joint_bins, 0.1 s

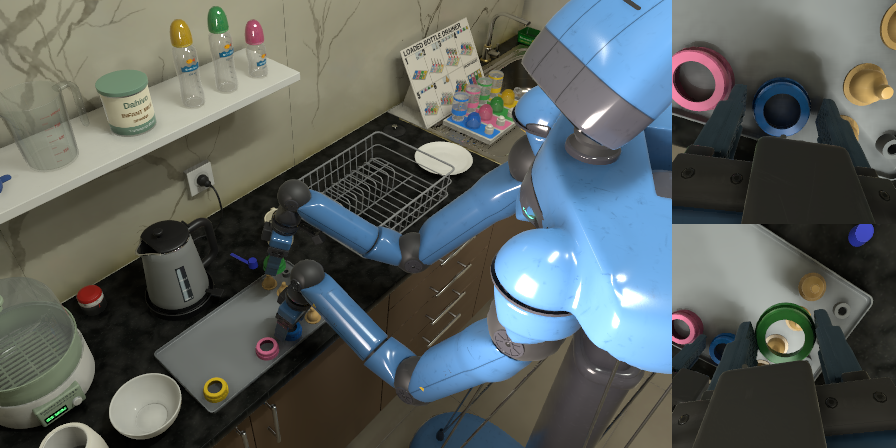R joints -11 33 92 1 -108 -3, 643 -108 138, 29 7 -96, 24 -97 0, 55. L joints -26 21 91 -3 -95 8, 570 -8 31, 28 -9 -96, -29 -96 0, 67. Torso joints 670. Base. Camera 190 807 1152, 22 -71 -66, -96 -29 -1

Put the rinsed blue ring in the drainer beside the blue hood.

128 128 128 128 128 128 120 128 128 129 128 128 128 103 128 128 128 128
